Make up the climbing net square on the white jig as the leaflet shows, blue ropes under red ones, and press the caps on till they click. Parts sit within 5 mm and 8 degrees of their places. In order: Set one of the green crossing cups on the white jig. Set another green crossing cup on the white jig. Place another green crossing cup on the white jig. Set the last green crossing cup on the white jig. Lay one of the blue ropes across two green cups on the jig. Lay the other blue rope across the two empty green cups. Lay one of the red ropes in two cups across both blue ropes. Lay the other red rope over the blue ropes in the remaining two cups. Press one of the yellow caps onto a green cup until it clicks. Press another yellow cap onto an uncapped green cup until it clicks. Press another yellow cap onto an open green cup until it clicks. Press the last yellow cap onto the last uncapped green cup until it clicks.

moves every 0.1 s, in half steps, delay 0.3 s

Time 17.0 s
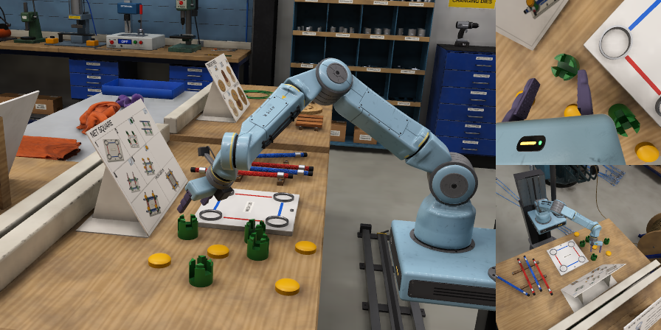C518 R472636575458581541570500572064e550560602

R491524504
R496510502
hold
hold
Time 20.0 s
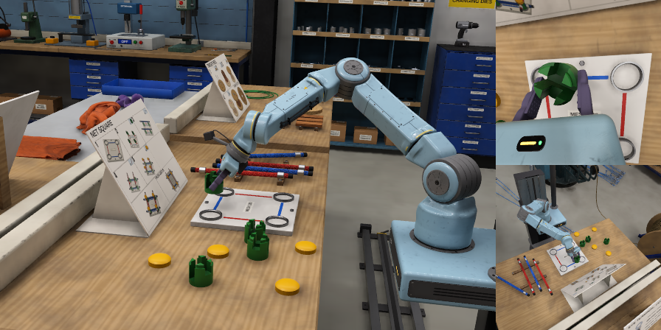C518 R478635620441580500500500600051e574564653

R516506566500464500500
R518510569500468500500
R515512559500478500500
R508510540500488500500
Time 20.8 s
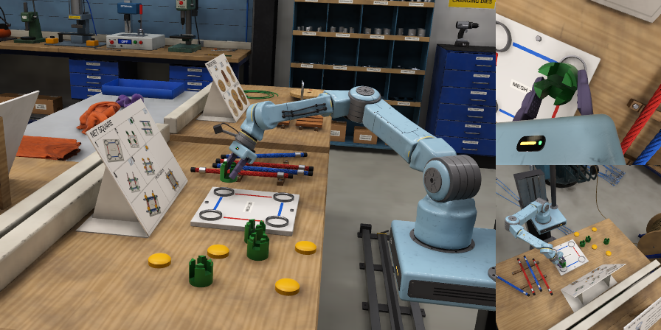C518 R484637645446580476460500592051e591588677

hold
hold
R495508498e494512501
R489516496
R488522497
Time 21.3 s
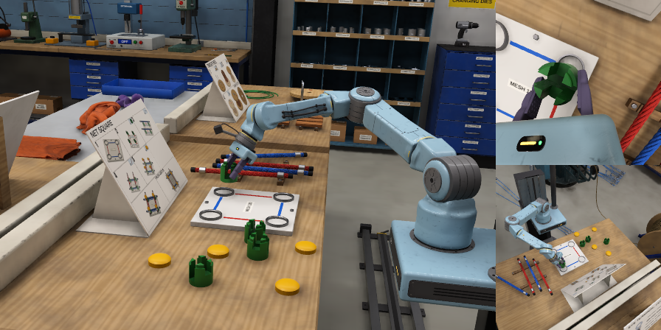C518 R484637646446581476460500591051e591588677

R489522496502502499500
R489524496
R492526497
R498524501
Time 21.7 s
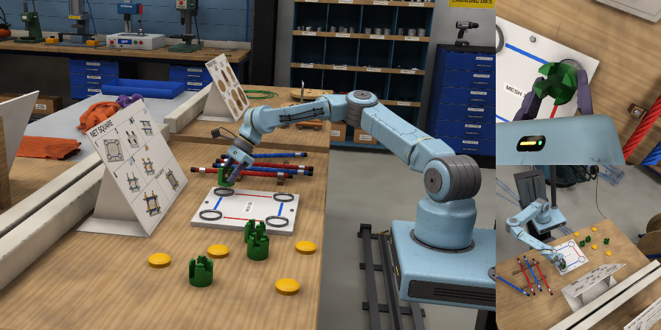C518 R482641646446581476460500592051e589591677

R500520500
R500512500
hold
hold
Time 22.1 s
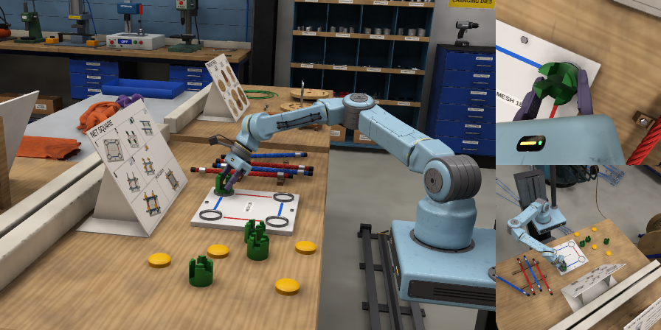C518 R481646645446581477460499592051e587593676

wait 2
R500500500500500500513
hold
R500500500
hold
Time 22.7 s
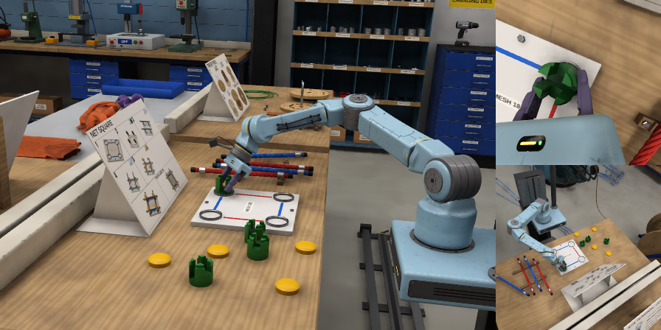C518 R481647645446581477460499592051e587594676

R499500503
hold
R500490504
R503474505
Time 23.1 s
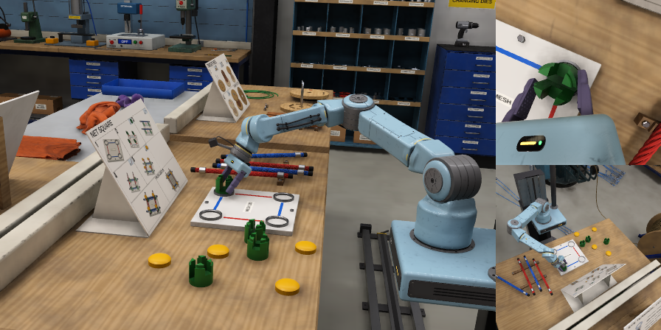C518 R481647645446581477460499592064e587594676

R507454505e509480500
R510434502e512466497
R510434484e509456491
R507458450500502500500e498454483
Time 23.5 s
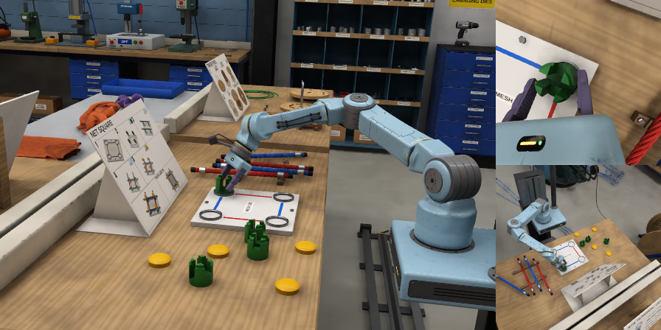C518 R481644646446581477460499592064e587593676

R503480419500506500500e484450472
R501490402500512500500e476440460
R503494396500516500500e469432450
R503498396500518500500e464430440
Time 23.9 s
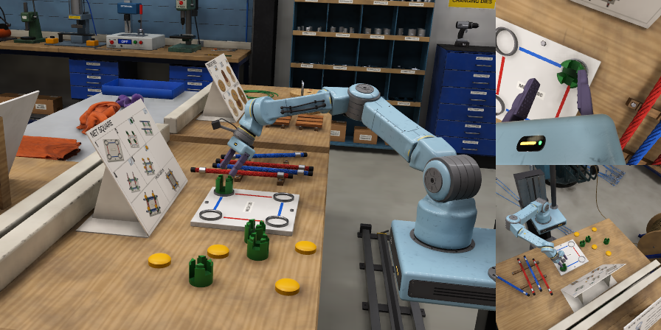C518 R483632642446581477461499592064e589585675

R502500393500518500500e459432429
R500502394500518500500e456438423
R501502395498518501500e456446419
R502502397498518501500e456456417
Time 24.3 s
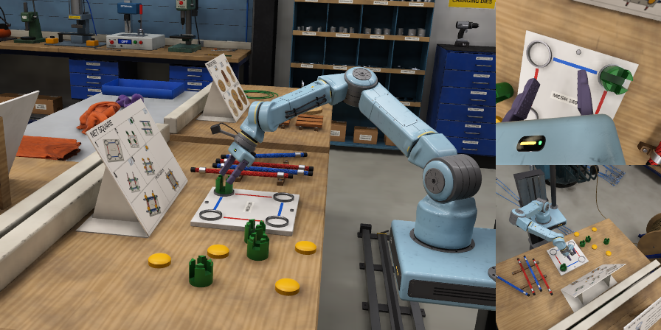C518 R483631620444581484471499596064e583570664

R503504396499518498500e455466415
R501504395500520500500e454474413
R502504397500520500500e454482413
R501504395500518500500e455486411
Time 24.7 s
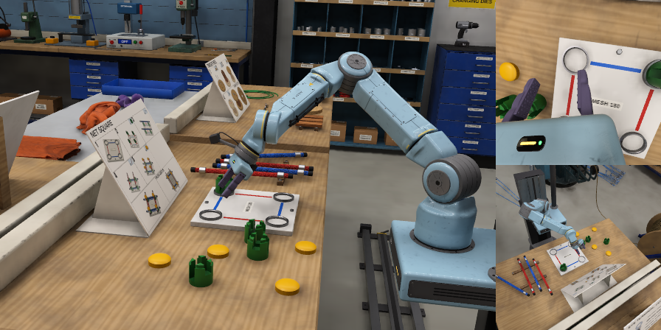C518 R483631597441581491485500599064e573559646

R501506395500518500500e457492405
R501508395500518500500e460498404
R501506395500518500500e463502400
R501506395500518500500e466508401
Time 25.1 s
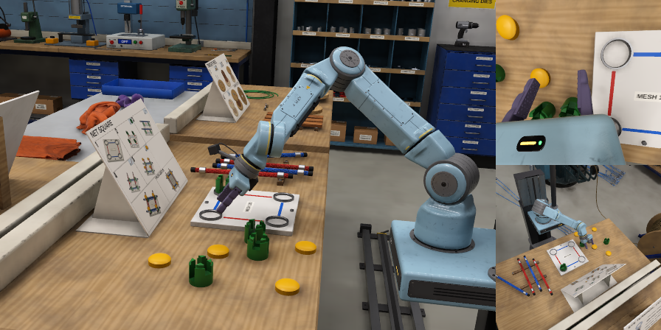C518 R483632574441581500499500600064e563554627

R501508395500518500500e470514401
R501510395500518500500e473518398
R501508397501516502500e477522402
R502508403501512502500e482524411
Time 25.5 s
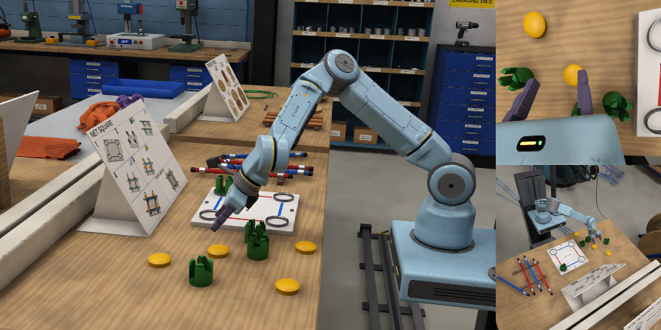C518 R483634551441581508513500599064e555554606

R501508424500506500500e488522433
R501504451e493514459
R502502477e498508481
R500500491
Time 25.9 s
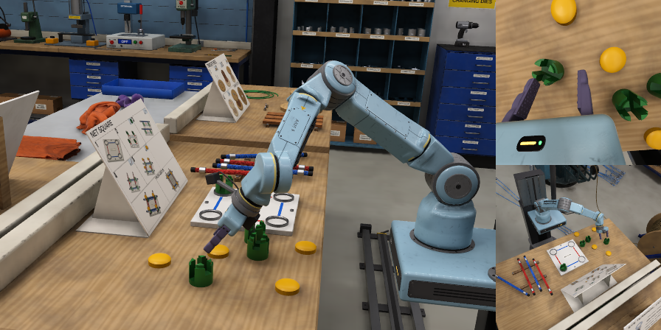C518 R483636529442580515525500597064e549559585

R499500498500500500500
R500500500
hold
hold
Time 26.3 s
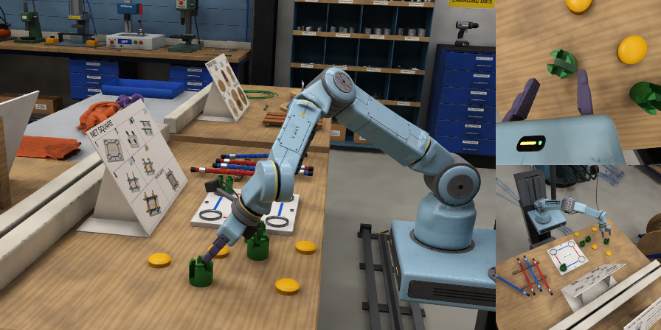C518 R483636522443580515525500597064e549561579

hold
R492516502
R483536502
R475554499
R473558500e472548493
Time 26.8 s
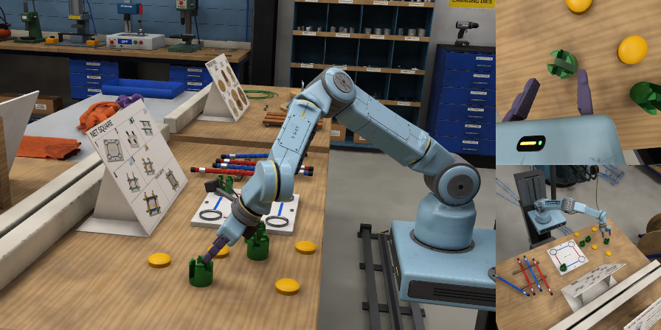C518 R483637522443580515526500597064e549561579

R479546501
R486526502
R496510500
hold
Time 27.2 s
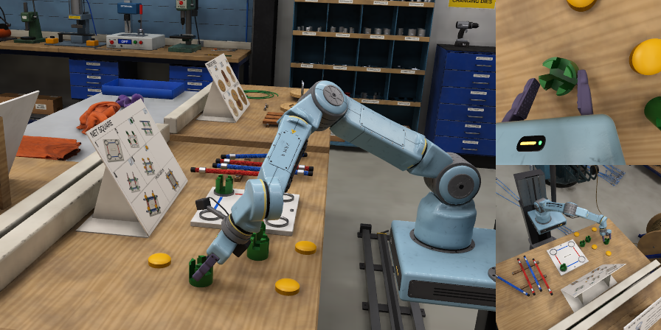C518 R478648522443581516526500597064e544569577

R500500500
hold
hold
R500500500500500500478
hold
